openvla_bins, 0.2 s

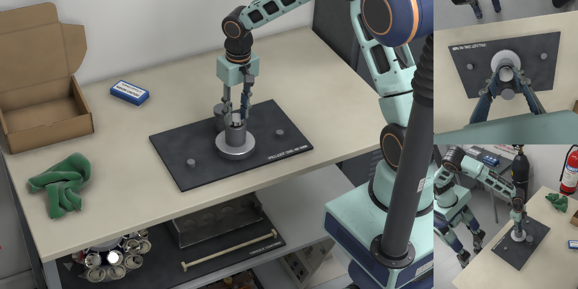R 52 -83 1926, -1 75 67, -84 36 -41, 39. Base. Camera 1353, 0 -75 -67

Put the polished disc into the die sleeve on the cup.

128 131 130 128 128 128 53 128 128 128
